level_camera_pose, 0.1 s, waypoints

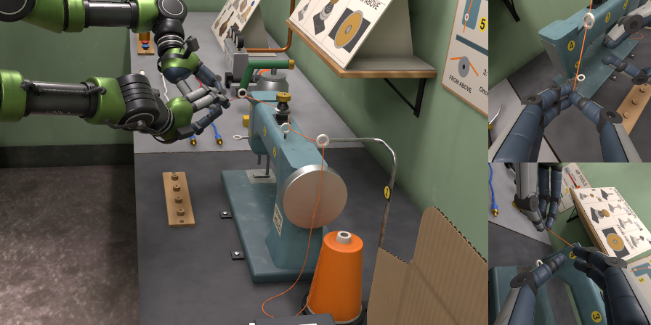R -30 426 1129, 69 1 72, 27 -93 -25, 10, tips 0 -14 146, 12 13 147, -12 13 146. L -36 452 1220, 72 58 -37, -60 26 -76, 0, tips 0 7 146, 12 -4 147, -12 -3 147. Base. Camera 618, 2 44 90, 100 -5 0
R493607532569501572527407475010t500500500i500500500m500500500 L491613555572558463440526424000t500500500i500500500m500500500 B500500500

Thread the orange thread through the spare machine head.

R492608535566506575523404487009m500499501 L488617559572557462443519420000t500497499i500502499m500502499
